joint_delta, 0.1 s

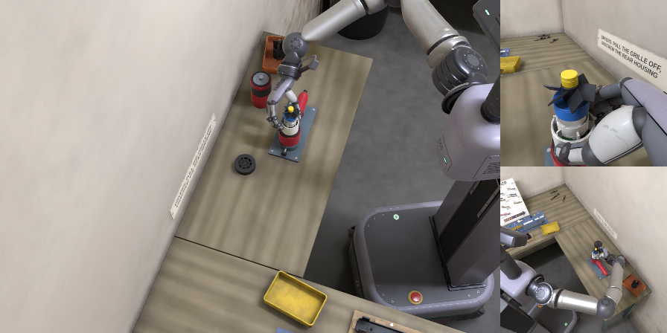R joints 113 75 49 98 -21 -43 -24, 470 -185 106, -27 72 -64, 93 37 2, 40, tips 12 11 104, 18 63 105, 3 64 105, -10 59 101. Torso joints 712. Camera 627 664 1480, -3 -47 -88, -99 11 -3

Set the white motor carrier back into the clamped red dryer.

R513501496503488500520485t501524495i499486497m500492498r500499500
